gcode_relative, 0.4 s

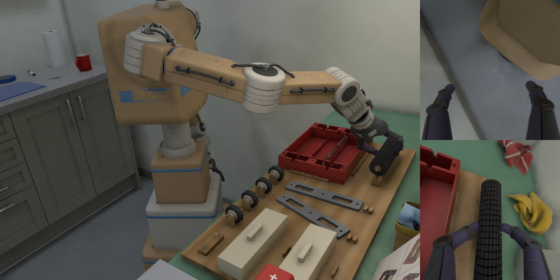R 646 -171 898, 56 30 -77, 79 -48 39, 37, tips 0 -27 145, 0 26 146. L 47 333 463, 8 0 -100, -76 -65 -6, 126, tips 0 75 146, 0 -74 147. Base. Camera 293 -1115 1409, -14 89 -43, 99 11 -9

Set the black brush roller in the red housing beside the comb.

T1 G91 G1 X-52.6 Y31.7 Z18.3 A0.0 B0.0 C0.0 S22.3
T1 M100 (index) 0.0 1.0 0.0
